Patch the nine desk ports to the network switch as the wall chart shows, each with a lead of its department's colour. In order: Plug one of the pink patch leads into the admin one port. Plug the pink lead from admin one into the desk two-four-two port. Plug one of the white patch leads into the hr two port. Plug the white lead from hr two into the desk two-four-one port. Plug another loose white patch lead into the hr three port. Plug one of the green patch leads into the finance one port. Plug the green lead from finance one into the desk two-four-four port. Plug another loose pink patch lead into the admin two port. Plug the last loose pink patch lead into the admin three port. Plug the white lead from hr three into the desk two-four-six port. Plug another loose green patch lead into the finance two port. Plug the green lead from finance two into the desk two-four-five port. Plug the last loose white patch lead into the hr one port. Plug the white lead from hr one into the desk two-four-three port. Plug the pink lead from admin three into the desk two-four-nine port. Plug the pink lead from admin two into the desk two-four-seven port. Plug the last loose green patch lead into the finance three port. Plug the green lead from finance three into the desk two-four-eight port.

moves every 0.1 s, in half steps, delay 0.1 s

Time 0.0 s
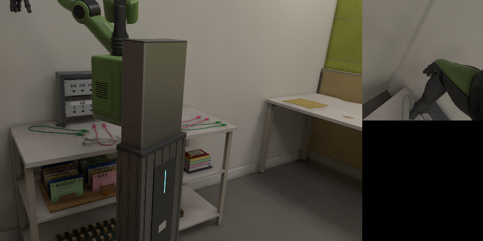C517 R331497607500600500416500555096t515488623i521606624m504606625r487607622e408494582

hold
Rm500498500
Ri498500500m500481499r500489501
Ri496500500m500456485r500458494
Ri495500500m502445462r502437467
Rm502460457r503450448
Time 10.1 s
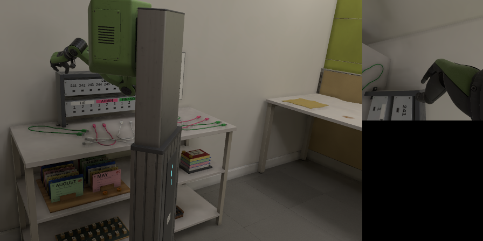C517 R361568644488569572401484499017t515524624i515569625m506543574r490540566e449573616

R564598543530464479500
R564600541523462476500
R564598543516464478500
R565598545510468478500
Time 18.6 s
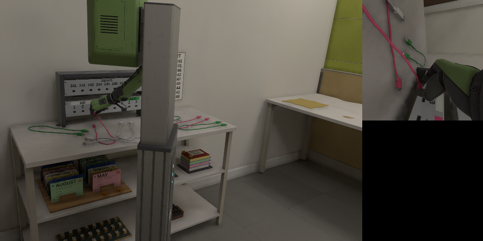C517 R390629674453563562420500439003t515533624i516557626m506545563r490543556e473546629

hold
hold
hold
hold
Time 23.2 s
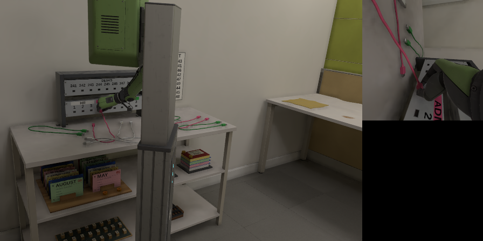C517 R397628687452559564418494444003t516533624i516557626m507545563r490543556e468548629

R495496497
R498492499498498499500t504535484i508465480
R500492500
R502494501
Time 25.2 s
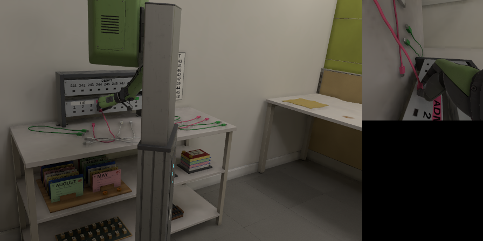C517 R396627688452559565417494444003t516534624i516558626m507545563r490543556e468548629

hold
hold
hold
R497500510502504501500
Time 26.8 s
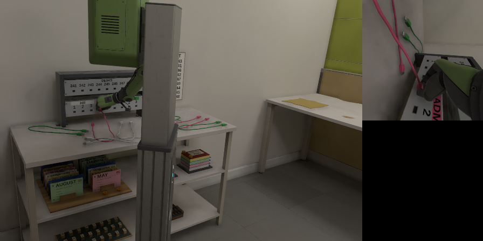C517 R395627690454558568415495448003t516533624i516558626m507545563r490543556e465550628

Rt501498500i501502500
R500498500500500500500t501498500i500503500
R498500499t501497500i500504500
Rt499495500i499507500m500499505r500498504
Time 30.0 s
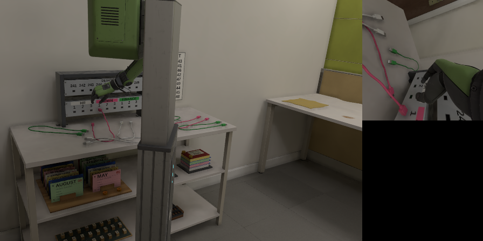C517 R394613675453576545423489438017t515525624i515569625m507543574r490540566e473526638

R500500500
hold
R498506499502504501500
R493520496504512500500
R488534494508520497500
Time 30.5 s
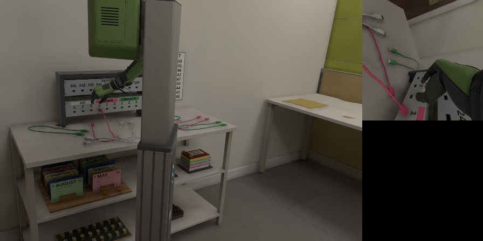C517 R394614676454576547421490439017t515525624i515569625m507543574r490540566e474528637

R487544491510526494500
R483552489511532492500
R481556490511534492500
R480556494509532491500
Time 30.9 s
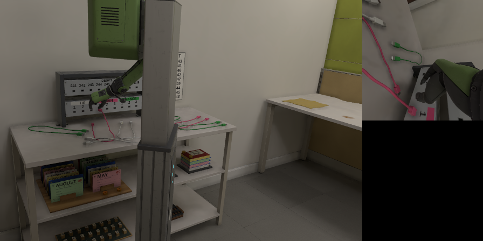C517 R391624674468574560410497456017t515524624i515569625m507543574r490540566e473540629

R484556501506526492500
R488548505505516496500
R493536505503508499500
R495522504
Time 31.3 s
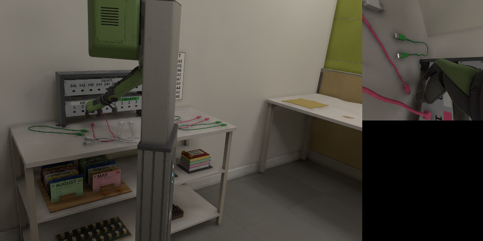C517 R389633675481572567405503470017t515524624i515569625m507543574r490540566e468550623

hold
R500500500500500500500
R500498500
hold
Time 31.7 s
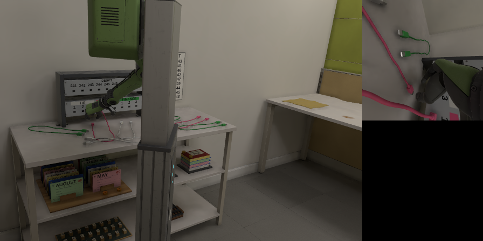C517 R389636675482571568404502472017t515524624i515569625m507543574r490540566e466552621

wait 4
R501498498
hold
hold
hold
R499512506502500501500
R497524510503502504500t500501500
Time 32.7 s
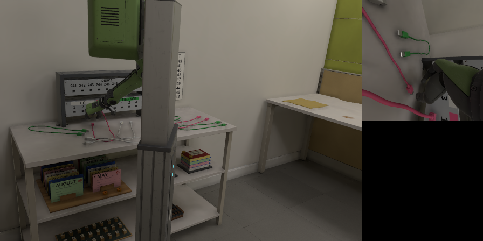C517 R389636675482571568404502472017t515524624i515569625m507543574r490540566e466552621

R495532513503504504500t500505499i500496499r500500499
R495534513504504502500t500501500i500499500r500499500
R495530513505502503500t500504499i500496499r500500499
R495526509505502503500t500499501i500500501r500500501
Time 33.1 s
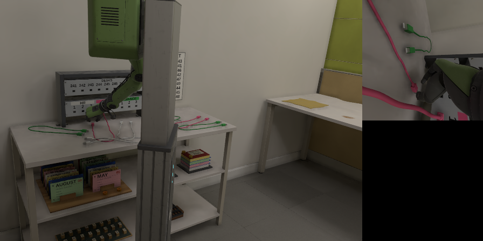C517 R388642678482570570403501474013t515527624i515567625m507543574r490540566e459556617

R497520505t500504499i500497499r500501500
R498514504502502501500t501510498i501491498m500500497r500500498
Rt500498500i500501500m500500501r501500500
Rr500500501
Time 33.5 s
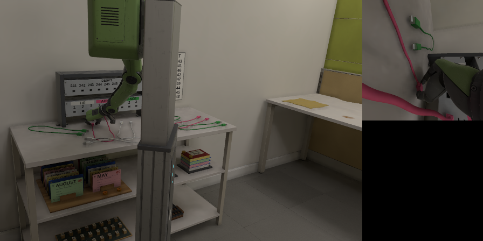C517 R387646680482567572403500475005t516533623i516562624m507543572r490540565e451559615

Ri499506502
Ri499502501
Rt500504500i500497500
Rt500505500i500494499
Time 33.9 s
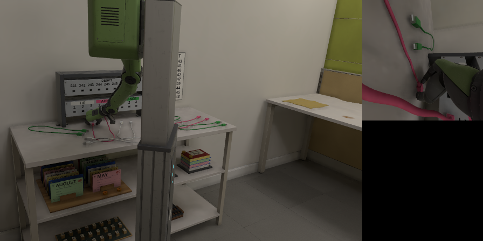C517 R387646680482567572403500475014t515526624i515568626m507543574r490541566e451559615

Ri500494500
Rt500504500i500495500
Ri501496500
Rt500503500i501494500
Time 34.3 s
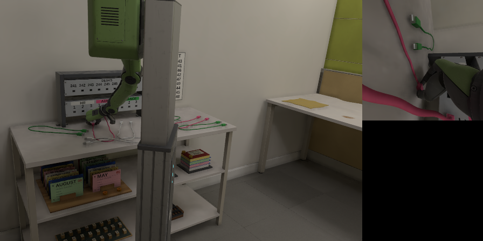C517 R387646680482567572403500475006t515532624i515561626m507543574r490541566e451559615

Rt500505499i501493498
Rt502519493i503481492m500500497r500500497
Rt504531486i506470484
Rt504534483i506469483m500500497r500500497
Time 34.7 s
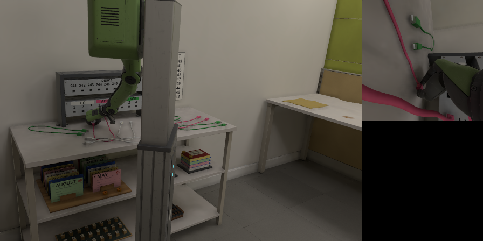C517 R387646680482567572403500475003t515533624i516558625m507544573r490541565e451559615

Rt504534483i507468482m500500497r500500497
Rt504533484i507467482m500500497
R500498500m500500497r500500497
R501490503m500500497r500501497
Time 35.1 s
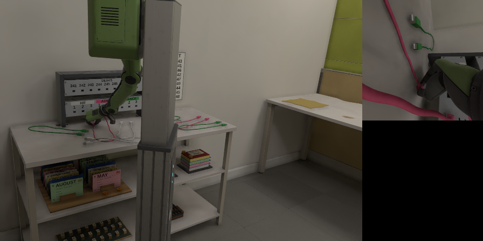C517 R387646680482567572403500475002t515534624i516558625m507544569r490541561e451559615

R503478504498498499500
R502464501496498498500m500500497r500501497
R501452494496496498500
R497438485496490500500m500500497r500501498
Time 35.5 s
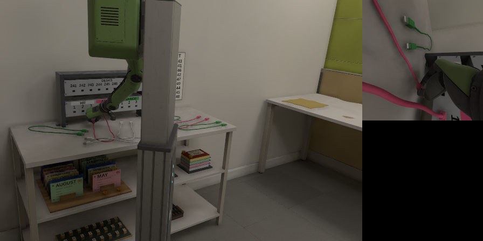C517 R388641680482569570403501474002t515534624i516558625m507544566r490542557e456557617

R494424477495484502500
R488412471495480502500
R485410468494478499500t505533484m500501499
R487418468496478495500
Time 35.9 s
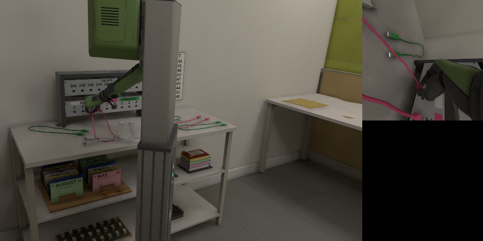C517 R386625675473571565407499463002t515534624i516558625m507544564r490543556e469546626

R488430471497480492500
R488446476500482491500
R491460479501486494500
R496478487500492496500
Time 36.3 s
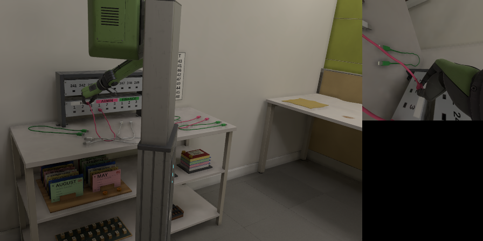C517 R383611669469573561413504451002t515534624i516558625m507545563r490543556e473529637

hold
hold
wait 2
R500498500
R500490500e500490500
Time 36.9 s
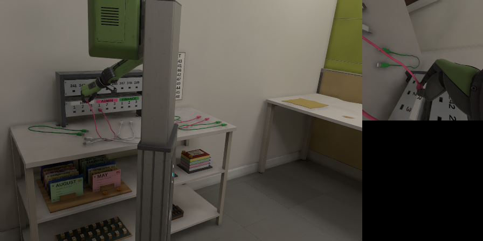C517 R383610668468574560414505449002t515534624i516558625m507545563r490543556e472525639

R500474500e500474500
R500460500e500462500
R501458498e501460498
R501470498e501470498
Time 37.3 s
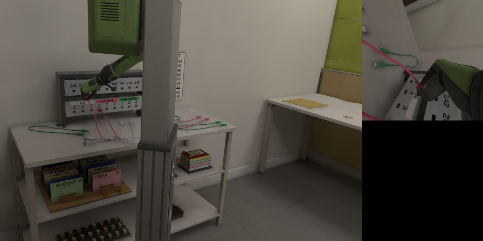C517 R382604668468574560414505449002t515534624i516558625m507545563r490543556e472518639

R501486498e500486500
R500498500
hold
hold
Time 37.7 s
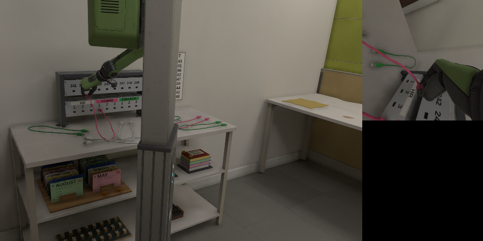C517 R383601668468574560414505449002t515534624i516558625m507545563r490543556e472516639

hold
R494480499500500496500
R488464501499500493500
R485470508497498496500
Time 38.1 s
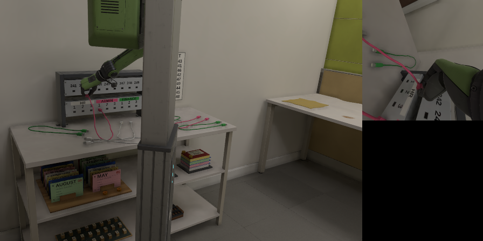C517 R382600668469574560414506449002t515534624i516558625m507545563r490543556e471515640

R486486518496494507500
R491496518497492510500
R496502512498494508500
R499502506499496506500
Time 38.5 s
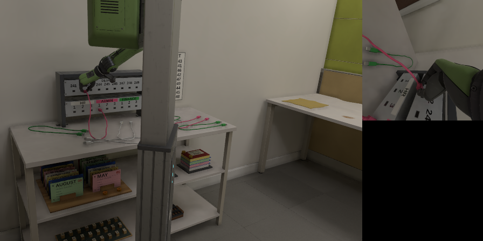C517 R379596671466574557416503446002t515534624i516558625m507545563r490543556e469511642

hold
R498500499
hold
hold
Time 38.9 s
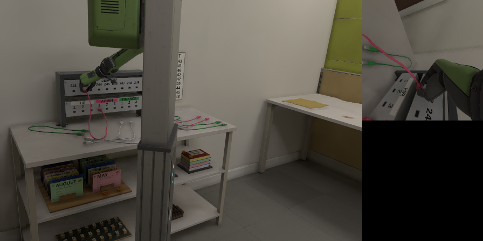C517 R379596671462574556417500444002t515534624i516558625m507545563r490543556e469512642

hold
hold
R498500504499500502500
R499500506498500504500
R499500506500500504500
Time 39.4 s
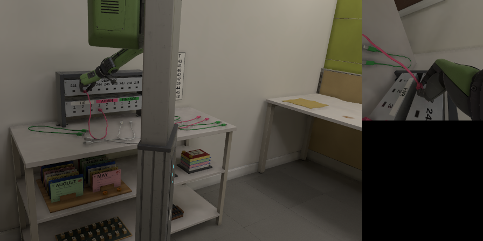C517 R379596672462574556417499444002t515534624i516558625m507545563r490543556e469513641

R497500505
R495502504501500503500
R495502506503500504500t506534483i507468483
R495500506503502504500
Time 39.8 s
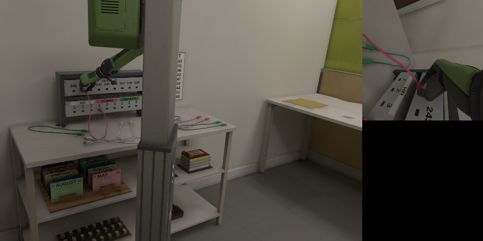C517 R378596673460572557417497444002t515534624i516558625m507545563r490543556e469515640

R495500506503502504500
R496502507503502504500
R496502507
R498500508502502501500
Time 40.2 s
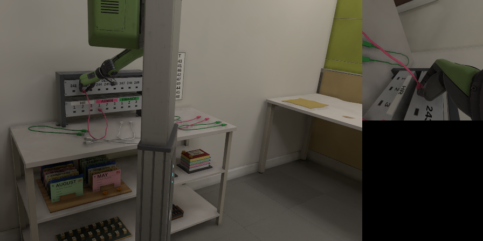C517 R377597674459570558417496445002t516535624i516559625m507545563r490543556e469517640

R499500506
hold
Rt504533484
hold
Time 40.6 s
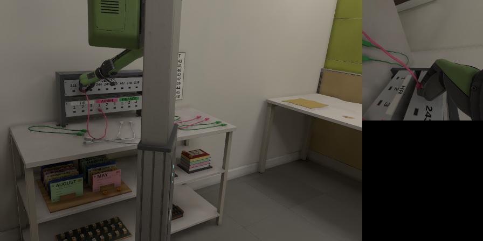C517 R377596674459570558416496445002t516535624i516559625m507545563r490543556e469518639

R499502511502500501500
R496502516503502504500
R493502521504504505500
R493504521505504503500
R493504526505504503500
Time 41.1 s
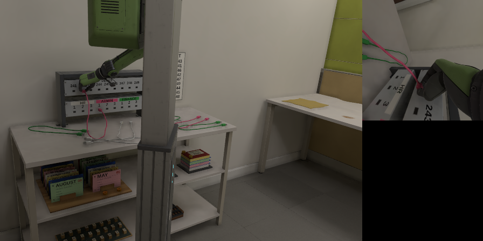C517 R376597675458568559416495446002t517535624i516559625m507545563r490543556e469520638

R493504530505504503500t503532484i507467482
R493504530504504502500
hold
hold
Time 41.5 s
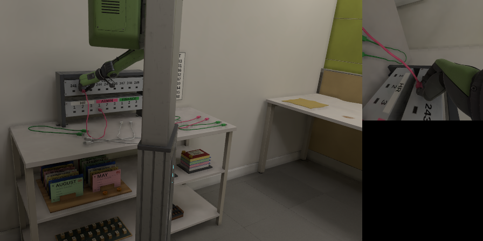C517 R376596677457566562415494447002t519535623i516559625m507545563r490543556e468522637

hold
hold
hold
R497502519
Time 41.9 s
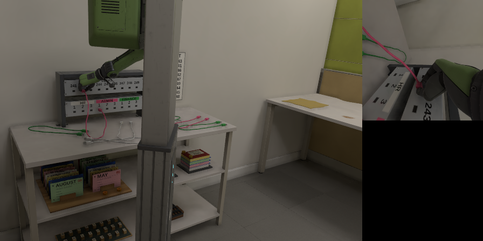C517 R375596677457566562415494447002t518535623i516559625m507545563r490543556e468522637

R495500518
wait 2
R499500506499500497500t500517494i503482493
R502502496498498495500t499500500i500499500
R502502496497498496500t500499500i500501500
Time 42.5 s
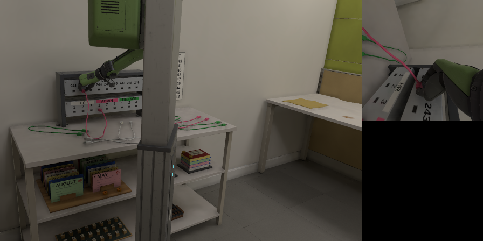C517 R375596677458567561416496446004t518534624i516560626m507545563r490543556e469521638

R502502496t501498500i500503500
Rt501497500i500503500
Rt500496500i499504500m500500502r500499502
Rt498496501m500499506r500499505
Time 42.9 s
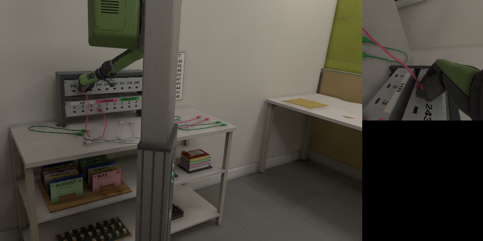C517 R376597676458568560416496446008t518531624i516563626m507545563r490543556e469520638

Rr500498506
Rt498498501m499500504r500498506
R501498498t499497500i500503500m499501504r500499505
R505488494497498492500t499497500
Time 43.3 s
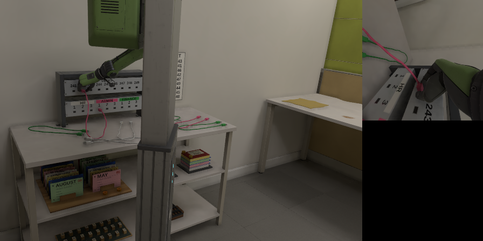C517 R376597677458568560416496446013t516527625i515566626m506544569r490540563e469520638

R511480488496498487500m500500502
R514474478496500478500m500500502r500500501
R514476469496502473500
R510480467502508474500m500500502
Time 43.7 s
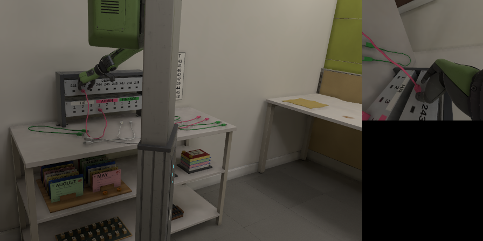C517 R378593673466574559416504446017t516525625i515569626m506544572r490540566e468511643

R509484471509514478500
R508486477511516483500m500499501
R507486481510514489500
R507490486508512493500
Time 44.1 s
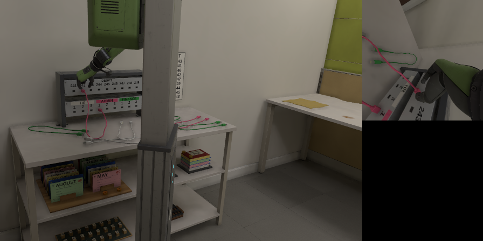C517 R381590668483574565413519455017t516525625i515569626m506544574r490540566e462498648

R508492489507508495500
R505496494
hold
hold
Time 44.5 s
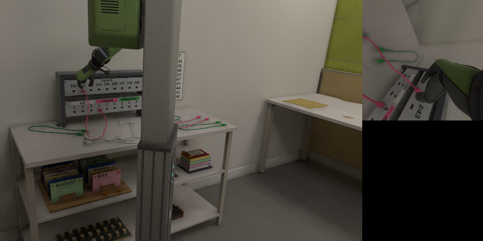C517 R382588666488572569411524460017t516525625i515569626m506543574r490540566e460495648

hold
B500500495
B500500481
B500500466
B500500459
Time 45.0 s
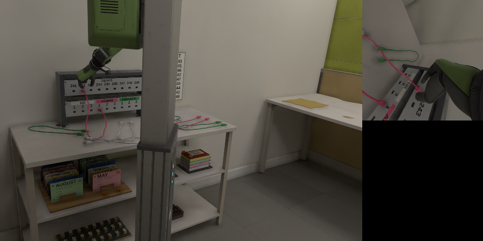C517 R385588668490572569411524462017t516525625i515569626m506543574r490540566e463495648

B500500467
B500500484
hold
hold
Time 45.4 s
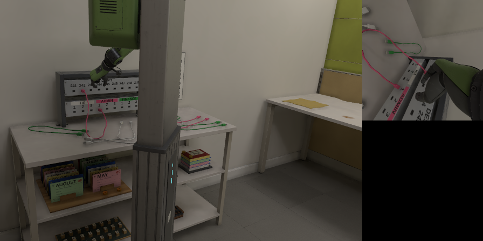C517 R399588674496572569408523470017t516525625i515569626m506543574r490540566e475495648

hold
hold
hold
hold
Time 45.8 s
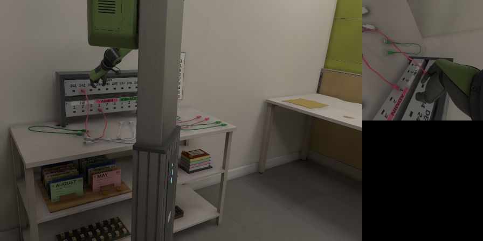C517 R398588674496572569408524470017t516525625i515569626m506543574r490540566e474495648

R498512499e500512500
R498528499e500528500
R500544500e505546498
R500550500e508554497
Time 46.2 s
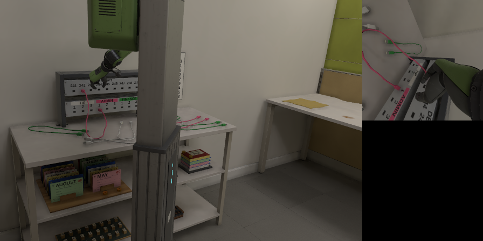C517 R398591674496572569408524470017t516525625i515569626m506543574r490540566e474498648

R498548499e503550499
R498536499e494534504
R498520499e494516504
hold
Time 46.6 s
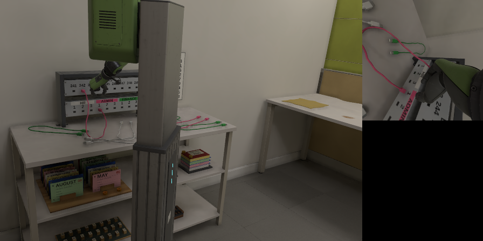C517 R398601674495572569408523470017t516525625i515569626m506543574r490540566e474508648

hold
hold
hold
R513516511497504501500
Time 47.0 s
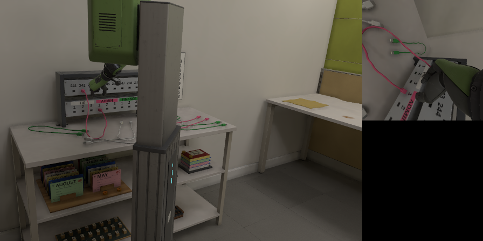C517 R398601674496572569408524470017t516525625i515569626m506543574r490540566e474508648

R528532526494506504500
R544546536493510506500
R554554543493512508500
R562566550491514512500
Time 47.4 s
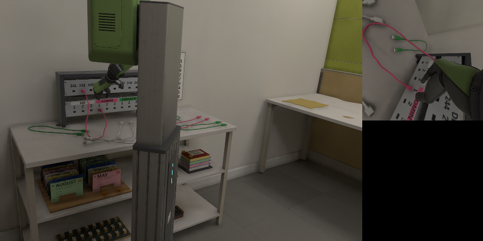C517 R403607678497574567406521473017t516525625i515569626m506543574r490540566e479514645

R567572554490516513500
R566572552495518513500
R561570548497518512500
R546564535500514511500
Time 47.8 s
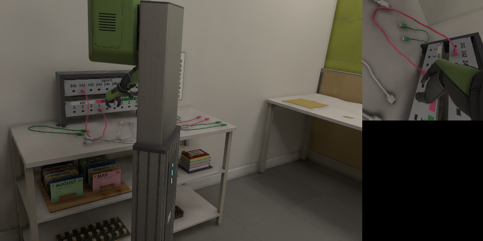C517 R417622689498578563402511483017t516525625i515569626m506543574r490540566e486530637

R532556523503510510500
R516544513504506506500
R507534505503502503500
R502518501
